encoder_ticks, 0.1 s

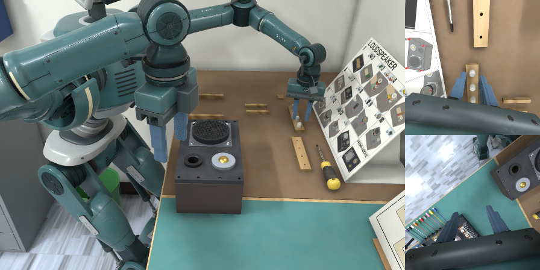R joints 143 61 -114 103 -60 106 45, 382 -311 309, 0 1 -100, 5 100 1, 56. L joints 100 45 -112 79 -80 77 -52, 539 294 54, 0 -1 -100, -100 -10 0, 28. Torso joints 321. Base. Camera 610 -732 656, -31 76 -57, 93 38 0
3674,2737,746,3225,1365,3256,2557,56,3189,2557,770,2952,1143,2919,1451,28,321,0,0,2048

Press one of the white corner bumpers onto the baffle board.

3674,2737,746,3225,1365,3256,2557,56,3166,2554,767,2948,1133,2896,1451,28,321,0,0,2048
